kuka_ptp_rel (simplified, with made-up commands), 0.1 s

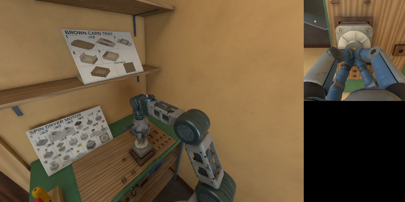R joints 75 -98 24 78 1 78 47, 495 10 187, 1 0 -100, 91 -42 1, 2, tips 0 -10 159, 11 0 159, 0 11 158, -10 0 160. Torso joints 581. Base. Camera 22 128 729, 80 -33 -50, -38 -93 0

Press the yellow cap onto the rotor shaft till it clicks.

PTP_REL {A1 -0.63, A2 0.44, A3 -1.06, A4 -0.72, A5 0.38, A6 1.34, A7 -0.16}
GRIP(0.0)
